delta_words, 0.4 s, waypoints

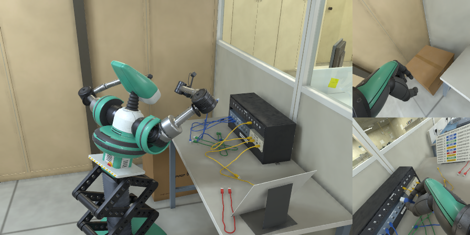R 227 703 1797, 71 48 53, 55 10 -83, 2, tips 15 34 124, 16 57 125, 7 45 62, -10 43 55, -22 42 50. L -203 815 2144, 22 98 -3, -10 0 -99, 14, tips 15 -27 124, 15 -68 126, 6 -43 74, -10 -40 66, -21 -39 59. Base. Camera 1776, 0 41 91, 100 0 0

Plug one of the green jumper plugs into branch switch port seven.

R left 41 up 105 near 1 tipaway 8 ccw 18 tipright 7 close 2t502510497i502490496m500500501r500500500l501500500 L right 0 tipaway 0 open 1t500500500i500500500m500500500r500500500l500500500 B500500500
